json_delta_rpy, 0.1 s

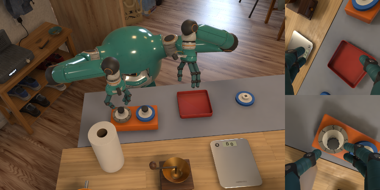R 472 -122 1050, -1 -1 -100, -31 95 0, 43, tips 0 -31 146, 12 30 147, -12 30 147. L 473 201 1105, 51 -17 -85, -85 -30 -45, 108, tips 0 63 145, 12 -62 147, -12 -62 147. Base. Camera 1276 -93 1980, -66 7 -75, 20 98 -9

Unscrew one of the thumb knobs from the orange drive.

{"right": {"position": {"x": -0.5, "y": -0.3, "z": -2.2}}, "left": {"grip": 0.86}}
